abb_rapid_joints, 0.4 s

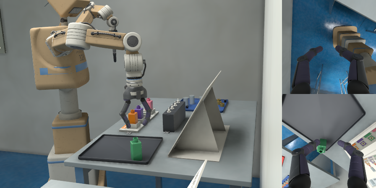R joints 117 68 -130 71 -78 15 72, 341 -594 974, 0 1 -100, 95 31 0, 48, tips 0 -33 146, 0 32 146. L joints 153 52 -127 136 -76 35 -104, 268 332 1123, 0 0 -100, 0 -100 0, 34, tips 0 26 146, 0 -25 147. Torso joints 558. Base. Camera 284 -1819 1357, 6 97 -21, 100 -8 -5
T_ROB_R: MoveAbsJ [116.8,68.4,-130.2,70.8,-78.2,14.5,72.3], vmax, fine, tool0;
T_ROB_R: g_MoveTo 48.1;
T_ROB_R: Set_thumb [0.0,-32.9,145.8];
T_ROB_R: Set_index [0.0,31.8,146.3];
T_ROB_L: MoveAbsJ [152.9,52.1,-127.1,135.6,-76.3,35.2,-104.4], vmax, fine, tool0;
T_ROB_L: g_MoveTo 34.4;
T_ROB_L: Set_thumb [0.0,25.9,145.9];
T_ROB_L: Set_index [0.0,-25.1,146.7];
Set_torso [558.5];
Set_base [0.0,0.0,0.0];

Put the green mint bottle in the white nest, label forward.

T_ROB_R: MoveAbsJ [109.4,64.1,-134.0,47.6,-75.0,24.0,61.2], vmax, fine, tool0;
T_ROB_R: g_MoveTo 48.8;
T_ROB_R: Set_thumb [0.0,-32.2,145.8];
T_ROB_L: MoveAbsJ [153.0,52.1,-127.1,135.6,-76.4,35.2,-104.5], vmax, fine, tool0;
T_ROB_L: g_MoveTo 34.6;
T_ROB_L: Set_thumb [0.0,25.6,146.4];
T_ROB_L: Set_index [0.0,-25.4,146.8];
Set_base [0.0,0.1,0.0];
